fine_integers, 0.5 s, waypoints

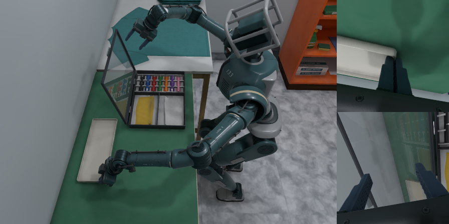R 593 -96 317, 62 5 -78, -78 -7 -62, 72. L 636 516 23, 53 5 -85, -11 99 -1, 2. Base. Camera 270 1069 1148, 9 -66 -75, -99 -13 0
59340,-9585,31740,-19056,17480,-6147,7200,63641,51563,2300,-1396,25793,308,220,0,0,0

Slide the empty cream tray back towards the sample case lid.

65640,46,34752,-18706,16789,-6667,7200,63643,51568,2410,-1384,25785,249,0,2,-11,0
